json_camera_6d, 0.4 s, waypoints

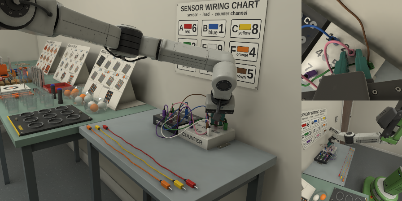R 247 76 988, 8 66 75, 99 4 -14, 18. Base. Camera 418, 0 -96 -28
{"arm": {"position": [0.247, 0.076, 0.988], "rotation": [0.126, -0.754, 0.645, 0.989, 0.044, -0.142], "gripper": 0.018}, "base": [0.000, 0.000, 0.000]}

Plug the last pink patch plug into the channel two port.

{"arm": {"position": [0.246, 0.073, 0.986], "rotation": [0.127, -0.758, 0.640, 0.989, 0.045, -0.143], "gripper": 0.021}, "base": [0.001, 0.001, 0.000]}
